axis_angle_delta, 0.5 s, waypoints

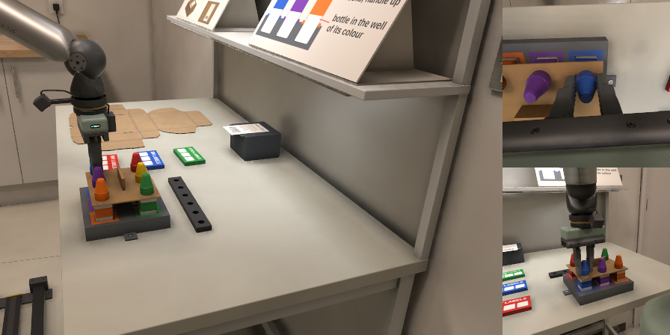R 335 215 89, 1 0 -100, -6 100 0, 25. Base. Camera 292 -695 465, 37 84 -39, 92 -38 5

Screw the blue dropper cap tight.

position: 0.0 0.0 0.0; rotation: -0.03 -0.02 -1.00 1.5; gripper: 3.7
